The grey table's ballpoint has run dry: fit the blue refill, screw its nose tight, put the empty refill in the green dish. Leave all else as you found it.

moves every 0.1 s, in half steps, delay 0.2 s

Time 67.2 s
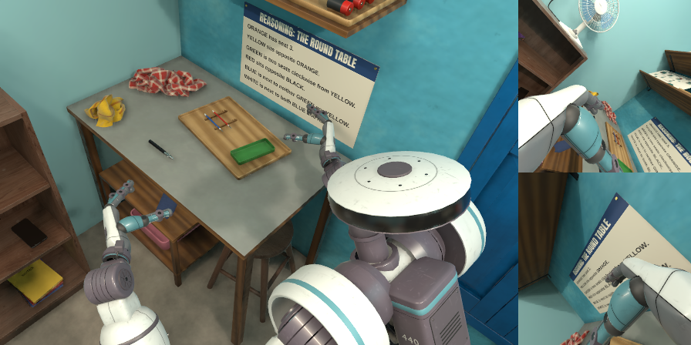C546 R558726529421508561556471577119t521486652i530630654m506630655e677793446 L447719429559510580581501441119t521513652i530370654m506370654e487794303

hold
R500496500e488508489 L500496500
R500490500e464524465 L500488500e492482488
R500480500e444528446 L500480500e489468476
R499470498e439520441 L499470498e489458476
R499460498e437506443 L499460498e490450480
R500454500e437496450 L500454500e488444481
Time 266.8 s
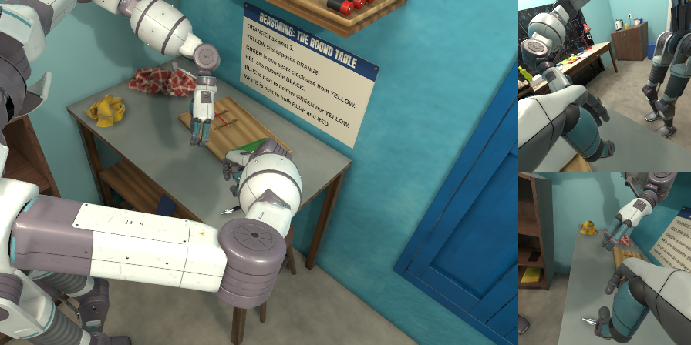C546 R500741467480598493462499593016t524533633i525584635m508554592e511652343 L470731509481598495473500596041t521473653i533412654m509411654e380633569

hold
hold
R500500500
hold
hold
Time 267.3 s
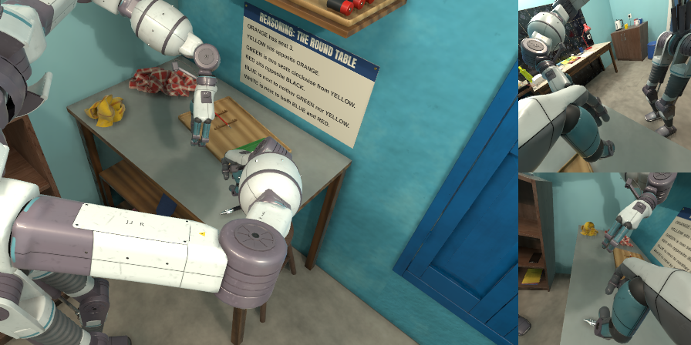C546 R500741467479598492462499593016t524533633i525584635m508554592e511652343 L470731509481598495473500596041t521473653i533412654m509411654e380633569

hold
hold
hold
hold
hold
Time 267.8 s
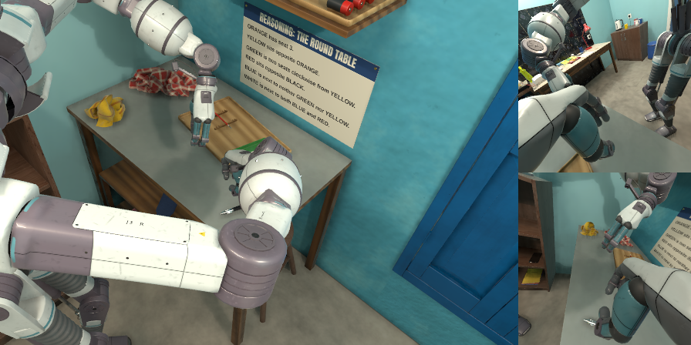C546 R500741467479598492462499593016t524533633i525584635m508554592e511652343 L470731509481598495473500596041t521473653i533412654m509411654e380633569

hold
hold
hold
hold
hold
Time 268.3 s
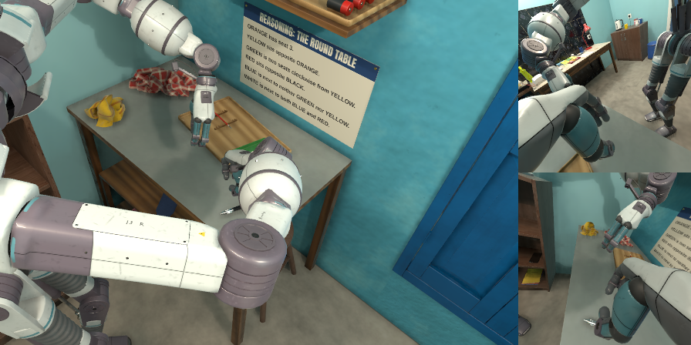C546 R500741467479598492462499593016t524533633i525584635m508554592e511652343 L470731509481598495473500596041t521473653i533412654m509411654e380633569

done
